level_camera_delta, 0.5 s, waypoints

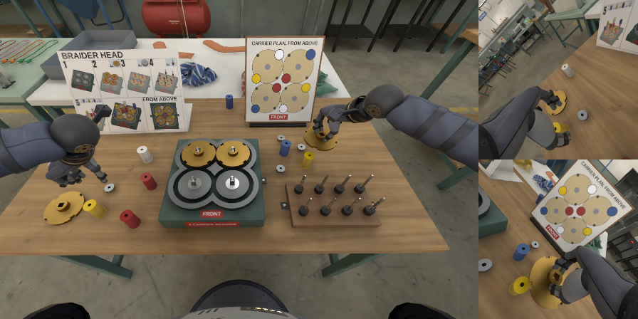R 274 459 468, 0 100 1, -30 0 95, 24, tips 15 27 124, 25 67 125, 5 66 125, -10 40 58, -21 40 53. L -408 456 295, 1 100 0, 99 -1 -11, 54, tips 15 -12 124, 24 -81 126, 6 -81 125, -10 -40 66, -21 -39 60. Base. Head 0 52. Camera 571, 0 79 62, 100 0 0

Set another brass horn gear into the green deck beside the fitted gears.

R409439448499508500485t503532487i497483495m500484493r499502497l500501498 L407549473500458501499t499501500i500500500m500500500r500500499l500500500 B500500500
